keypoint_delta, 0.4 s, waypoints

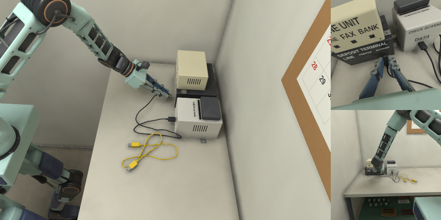R 52 804 788, 78 63 0, -1 0 -100, 17. Base. Camera 1720, 6 76 65, 100 -7 0

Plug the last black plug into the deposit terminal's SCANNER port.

R505499502500501483500500516
